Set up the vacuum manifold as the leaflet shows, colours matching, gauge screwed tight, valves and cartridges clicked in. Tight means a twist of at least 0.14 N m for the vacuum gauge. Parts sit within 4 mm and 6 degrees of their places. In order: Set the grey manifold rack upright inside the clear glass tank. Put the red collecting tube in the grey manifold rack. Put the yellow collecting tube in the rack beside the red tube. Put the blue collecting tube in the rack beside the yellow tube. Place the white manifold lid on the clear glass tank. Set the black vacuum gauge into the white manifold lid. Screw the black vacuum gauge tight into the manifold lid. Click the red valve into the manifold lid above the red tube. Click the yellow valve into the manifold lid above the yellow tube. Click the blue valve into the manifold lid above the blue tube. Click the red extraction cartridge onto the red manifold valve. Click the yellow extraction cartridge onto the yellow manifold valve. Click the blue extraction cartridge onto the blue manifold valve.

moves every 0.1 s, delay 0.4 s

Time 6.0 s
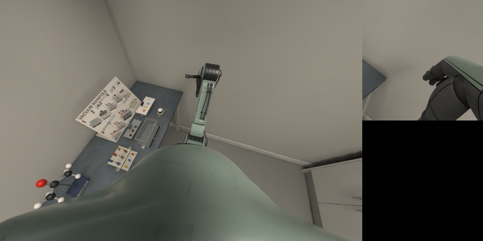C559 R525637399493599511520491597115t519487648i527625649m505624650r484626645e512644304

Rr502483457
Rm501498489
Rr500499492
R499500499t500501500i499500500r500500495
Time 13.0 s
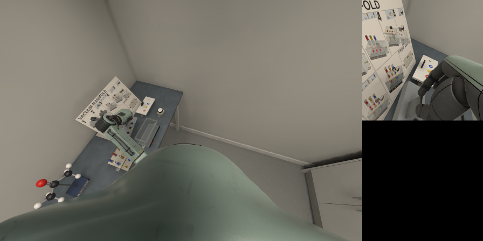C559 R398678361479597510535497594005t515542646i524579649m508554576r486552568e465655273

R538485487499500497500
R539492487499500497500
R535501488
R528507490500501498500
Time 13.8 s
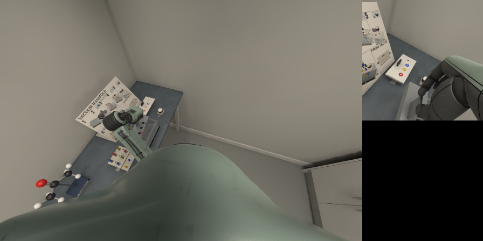C559 R425665351485598509535497594005t515542646i524579649m508554576r486552568e477660266

hold
hold
R500499501499502496500
R498499502498505493500
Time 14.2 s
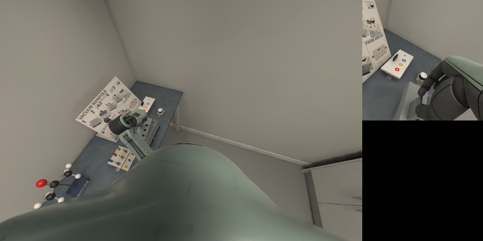C559 R427670351486599509535497594005t515542646i524579649m508554576r486552568e480661263

R497499502498506493500
R497498503498506493500
R498498503497506492500
R499499502498506493500
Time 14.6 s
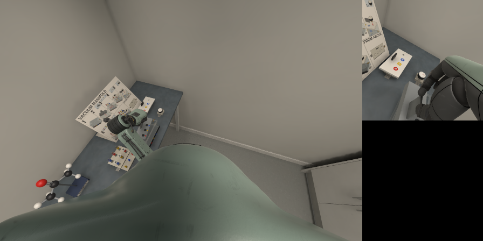C559 R427670351491599507539496592005t515542646i524579649m508554576r486552568e476660266

R499499501499505495500
R500499501499503497500
R500500501499501498500
R500501500
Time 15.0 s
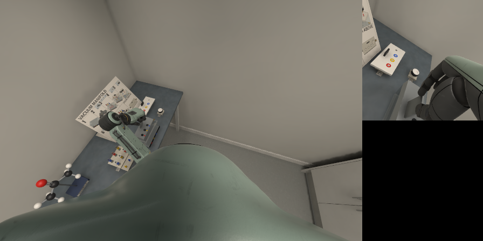C559 R427670352502600504546495588005t516542646i524579649m508554576r486552568e470657270

R500501499
hold
hold
hold
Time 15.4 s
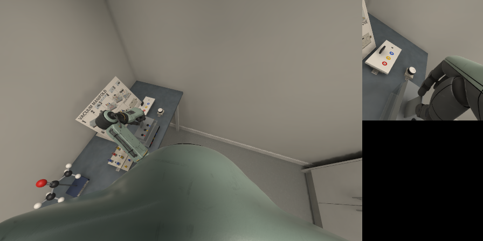C559 R427670352506600503549495587005t516542646i524579649m508554576r486552568e468656271

R499499501499500496500
R498499501498499493500
R497498501497499492500
R497498501497500491500
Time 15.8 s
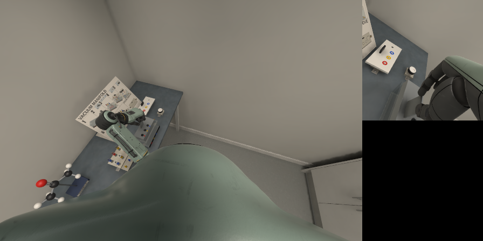C559 R427671352506600503549495587005t516542646i524579649m508554576r486552568e469656271

R498498501497500493500
R499499500
R500499500500499499500
R500500500
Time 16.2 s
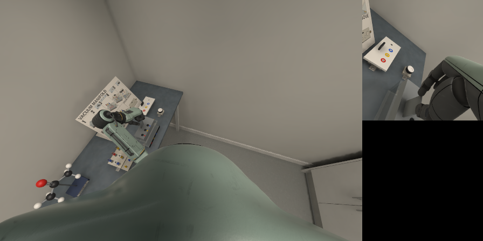C559 R426670353517598499547492588005t516542646i524579649m508554576r486552568e464654274

Rt507532485i504467484
Rt506525489i503475488
R500501500t502486507i496514505m499498514r500497512
Rt503489506i498511505
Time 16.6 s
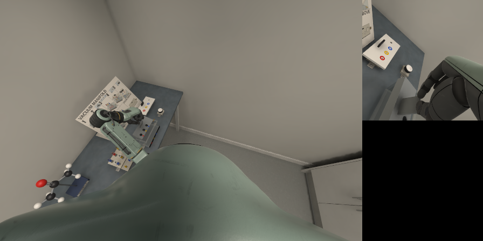C559 R426670353520598498546492588000t518554642i525565645m508554576r486552568e463653275

Rt503494505i499506504m500500510
Rt501502501
Rt500505500i500494500
Rt500504500i501493500
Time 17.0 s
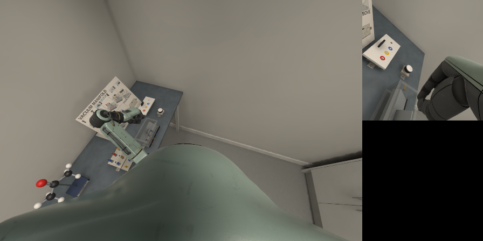C559 R426671353520598498546492588000t519547647i521573649m508551587r486548577e463653275

Rt500498500i500497499
R505501499501499503500t500491500i500503499
R512501497503498508500t500487500i499508500
R516503496505498512500t500487500i499510500
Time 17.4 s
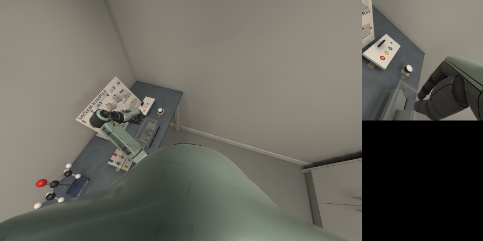C559 R426671353520598498546492588000t520549649i521569651m508552590r486549580e463653275

R515506496506497513500t500488500i499511500
R514508496505497514500t500489500i499511500
R512509497505497514500t500489500i499511500
R511511497505497514500t500489500i499511500
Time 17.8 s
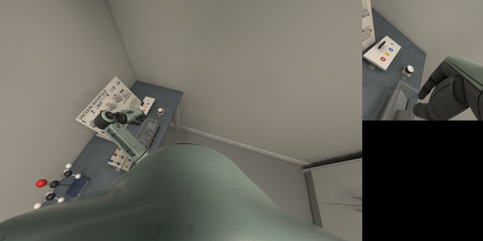C559 R430671352510599503545493589008t520537649i521575650m508552590r486549580e470657270

R511512497505497514500t500489500i499510500
R511511497505498514500t500490500i500509500
R510512498505498513500i500506500
R508513498505497513500
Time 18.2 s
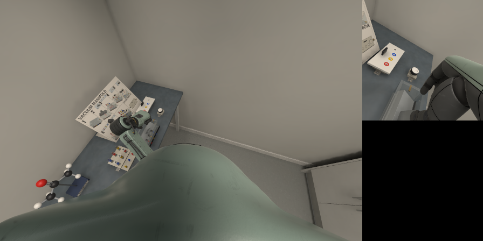C559 R434676351489599510542495591029t519523649i520590650m508552590r486549580e484662260

R506514498505497514500
R506516499504497513500
R505518499504498511500
R503514499503499508500
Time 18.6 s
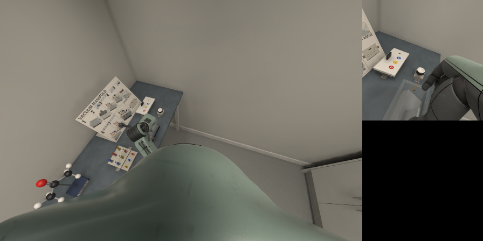C559 R437681350468593516539497592043t519514649i520599650m508552590r486549580e495663248

hold
hold
R500508500t500503500i500499500
R500515499t500506500i500496500
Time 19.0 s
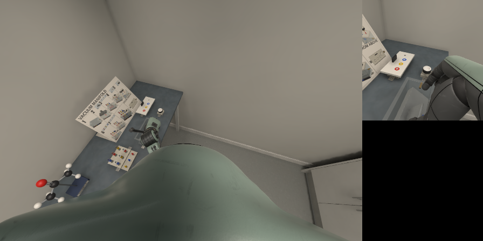C559 R438687350453586520536498593043t519514649i519599650m508552590r486549580e501663238

R501517499t500506500i500495500
R501514500t500505500i500495500
R500508500t500504500i500495500
Rt500503500i500495500
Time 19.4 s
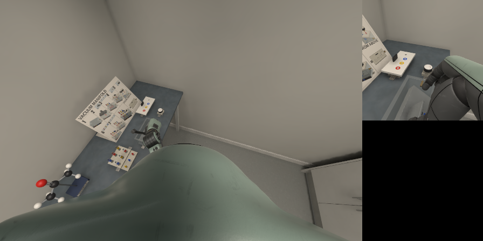C559 R438690350453586520536498593040t519516649i520597650m508552590r486549580e502663237

R500500500t500503500i500495500
Rt500503500i500495500
Rt500504500i500495500
Rt500504500i500495500
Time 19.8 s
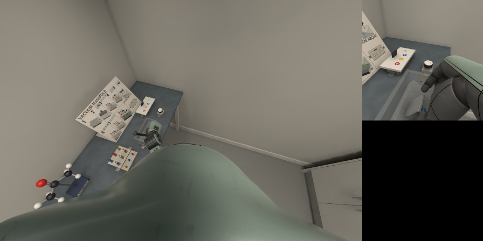C559 R438694350453586520536498593031t519522649i520591650m508552590r486549580e503663236

Rt500504500i500495500
Rt500499500i500495500
Rt501500500i500499500
Rt501517496i502484496m500500498r500500498
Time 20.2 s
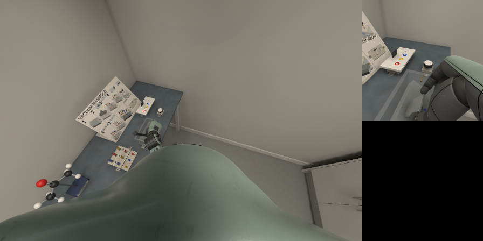C559 R438694350453586520536498593024t519525649i520585650m508552590r486549580e503663236

Rt503534490i505469489m500499496r500500496
Rt505545483i508459482
Rm500500496r500500497
Rt505544483i508458481m500500496r500500497
Rm500500496r500500497
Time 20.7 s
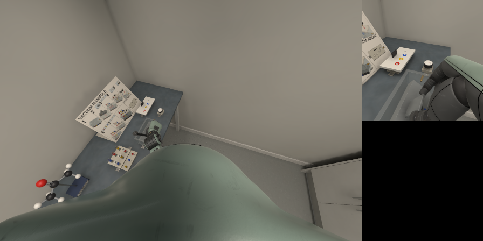C559 R439694350453586520536498593019t519528648i520581650m508552587r486549578e503663236

R501499500500500501500m500500496r500501497
R502499500500500502500m500500496r500501497
R504498499501500504500
R505496498502500505500m500501497r500501497
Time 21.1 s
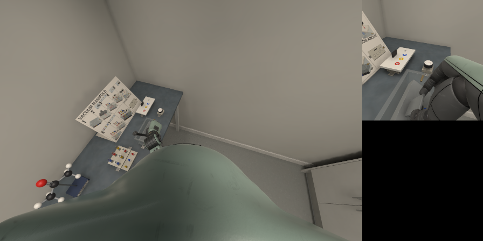C559 R438694350453586520536498593018t519529648i520581650m508552582r486549573e503663236

R504493498502500505500
R503492499502500505500
R502494500m500501499r500501498
hold
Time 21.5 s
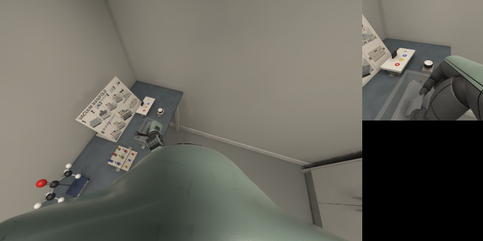C559 R440694349448583521536499593018t519529648i520581650m508552578r486550570e504663233

hold
hold
R501493499
R501487499
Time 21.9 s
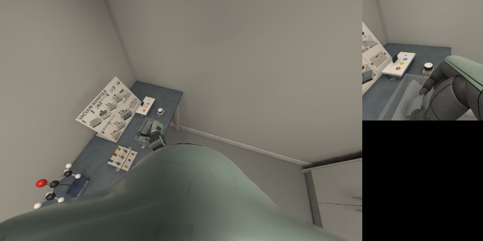C559 R440692349445580522536499593019t519529648i520581650m508554576r486551568e504662232

R501483500
R501482500
R500482500
R499483500500500499500
R495484502498500494500
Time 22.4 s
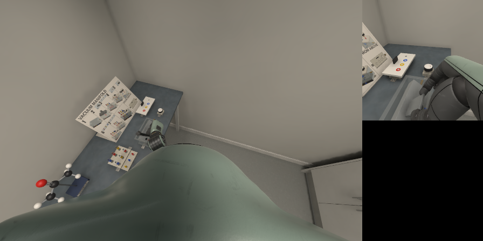C559 R440688349445580523536499593019t519529648i520581650m508554576r486551567e504662232

R491486503496500489500
R488486505495500486500
R486486505495499484500
R486487505494499483500
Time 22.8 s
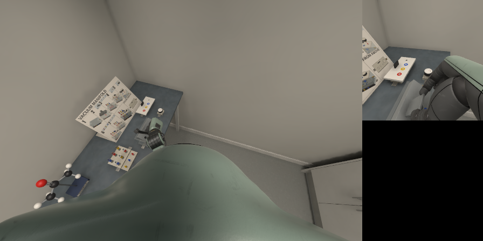C559 R440681349446581522536499593019t519529648i520581650m508554576r486551567e502663236

R487488505494500482500
R487490504494500482500
R487492504494500483500
R489494504494500483500
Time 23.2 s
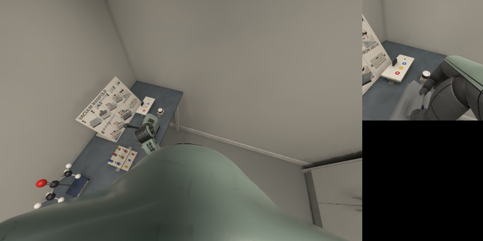C559 R435676351465592516536497593019t519529648i520581650m508554576r486551567e492663252

R490494503495499484500
R492495502496499486500
R495497502496500488500
R496498501497500491500
